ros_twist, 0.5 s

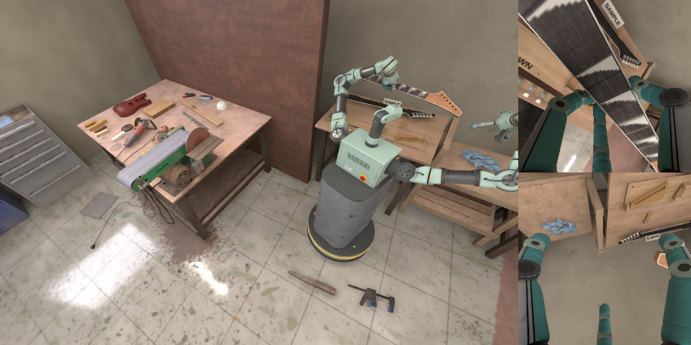R 465 -370 1220, 55 36 -75, 18 83 53, 142, tips 0 -82 147, 71 41 147, -71 41 147. L 503 198 1230, 60 0 -80, 80 0 60, 37, tips 0 42 149, 9 -16 148, -11 -15 148. Base. Camera -973 -404 2022, 34 57 -75, 78 -61 -11

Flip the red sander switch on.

right_twist: {linear: {x: -0.001, y: 0.000, z: 0.000}, angular: {x: 0.00, y: 0.00, z: 0.00}}
right_gripper: {position: 0.142}
right_thumb: {thumb_x: 0.000, thumb_y: 0.000, thumb_z: 0.000}
right_index: {index_x: 0.000, index_y: 0.000, index_z: 0.000}
right_middle: {middle_x: 0.000, middle_y: 0.000, middle_z: 0.000}
left_twist: {linear: {x: 0.000, y: 0.001, z: 0.000}, angular: {x: 0.00, y: 0.00, z: 0.00}}
left_gripper: {position: 0.022}
left_thumb: {thumb_x: 0.000, thumb_y: 0.000, thumb_z: 0.000}
left_index: {index_x: 0.000, index_y: 0.000, index_z: 0.000}
left_middle: {middle_x: 0.000, middle_y: 0.000, middle_z: 0.000}
cmd_vel: {linear: {x: -0.221, y: 0.158}, angular: {z: -0.589}}
